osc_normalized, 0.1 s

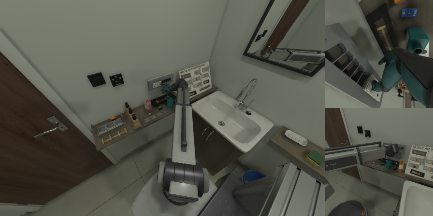R 683 -395 176, 93 37 3, 3 0 -100, 31, tips 10 14 121, 15 83 123, 6 36 87, -8 31 78, -18 32 70. Base. Camera 14 120 770, 55 -43 -72, -62 -79 0

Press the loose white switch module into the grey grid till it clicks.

[0.003, -0.002, 0.002, 0.000, 0.000, 0.000, 0.30, 0.008, -0.002, 0.002, 0.000, 0.000, 0.000, 0.000, 0.000, 0.000, 0.000, 0.000, 0.000, 0.000, 0.000, 0.000, 0.000, 0.000, 0.000]
